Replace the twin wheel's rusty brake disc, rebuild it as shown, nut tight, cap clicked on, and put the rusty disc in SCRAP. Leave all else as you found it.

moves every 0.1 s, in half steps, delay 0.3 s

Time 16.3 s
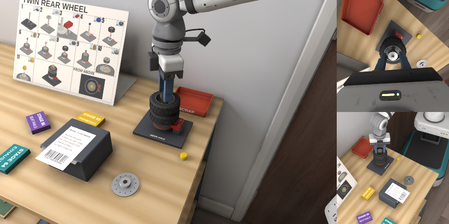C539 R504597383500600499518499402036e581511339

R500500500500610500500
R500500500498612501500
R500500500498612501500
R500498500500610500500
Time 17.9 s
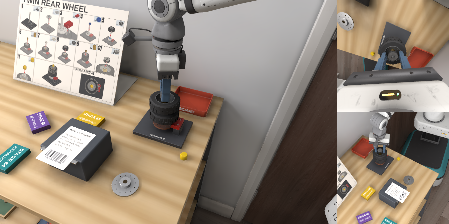C539 R504597383500600499502501600036e581511339

R500500500500500500464
hold
hold
hold
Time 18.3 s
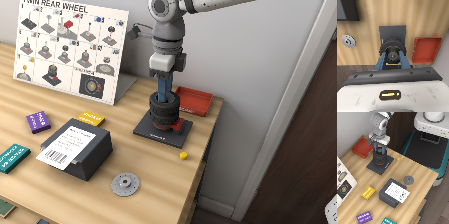C539 R504597383500600499531501595036e581511339

hold
hold
hold
hold
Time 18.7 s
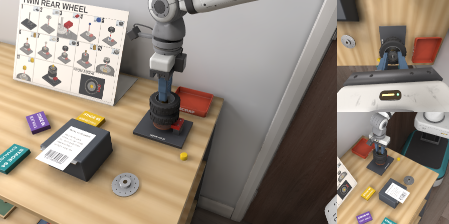C539 R504597383500600500531500595026e581511339

R500500500500454500500
R500500500500406500500
R500500500500390500500
R500500500500390500500
R500500500501390502500
R500500500501390502500
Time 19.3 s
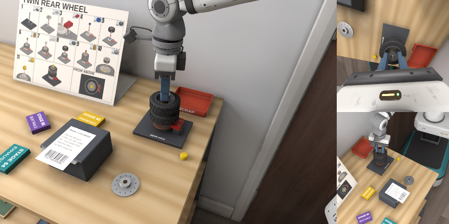C539 R504597383500600500496500600026e581511339

R500500500502390499500
R500500500502390499500
R500500500501390502500
R500500500500388500500
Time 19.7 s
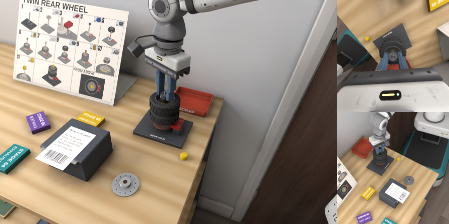C539 R504597383500600499424500565026e581511339

R500500500500388500500
R500500500500390500500
R500500500500390500500
R498500501501390502500
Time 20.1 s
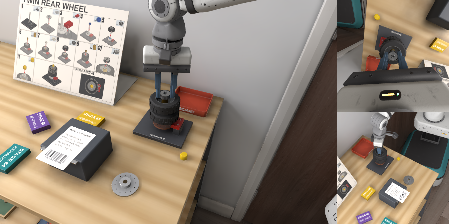C539 R504597383500600500401500486026e581511339

R497500499501390502500
R497500499500388500500
R497500499502388499500
R497500499501390502500
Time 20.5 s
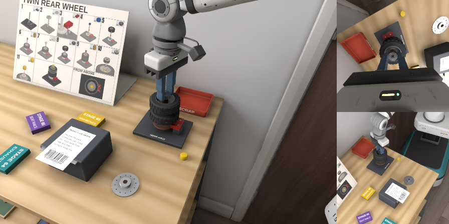C539 R504597383500600500444500417026e581511339

R499502498501390502500
R499502498501390502500
R499502498500390500500
R499502498500388500500
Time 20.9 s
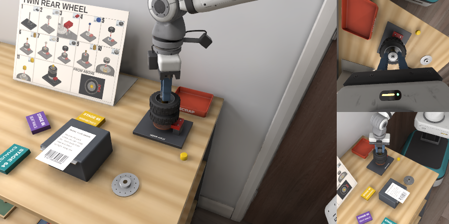C539 R504596383500600500524500403026e581511339

R499502498500388500500
R499502498500390500500
R499502498501390502500
R499502498501390502500
